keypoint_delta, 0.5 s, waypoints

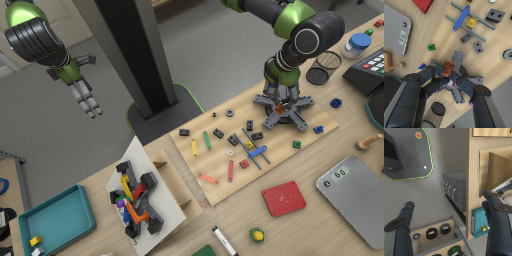R -363 534 361, 15 96 -25, 47 -29 -83, 126, tips 0 -75 146, 12 74 147, -12 74 147. L 223 559 335, 23 95 -23, -79 32 52, 1, tips 0 9 146, 12 -13 147, -12 -3 145. Base. Camera 697, -7 90 42, 100 8 0

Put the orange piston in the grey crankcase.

R500500500500500500500500500i500500500m500500500 L510553509495502505491507516t500495497i500508497m500499500 B500500500
